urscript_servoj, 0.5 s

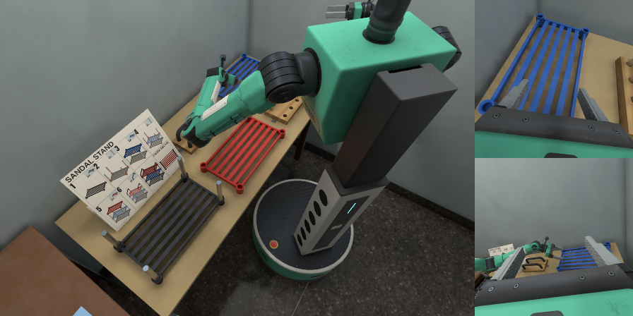R joints 19 28 -3 132 -103 64 -4, 517 -139 501, 50 86 -15, 82 -52 -24, 110. L joints 20 39 -32 90 -117 42 -25, 657 252 126, 57 -50 -65, -65 -76 1, 90. Torso joints 720. Base. Camera -499 523 1074, 56 -15 -82, -25 -97 0
servoj([0.3235, 0.4960, -0.0439, 2.3052, -1.7978, 1.1123, -0.0687]) # right
rq_move(0) # right
servoj([0.3451, 0.6860, -0.5584, 1.5715, -2.0493, 0.7276, -0.4445]) # left
rq_move(47) # left
set_torso([0.720])
set_base([0.000, 0.000, 0.0000])

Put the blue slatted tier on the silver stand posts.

servoj([0.3225, 0.4962, -0.0430, 2.3065, -1.7965, 1.1121, -0.0691]) # right
servoj([0.6069, 0.4538, -0.6622, 1.1853, -1.9214, 0.7704, -0.7266]) # left
set_base([0.000, 0.000, -0.0003])
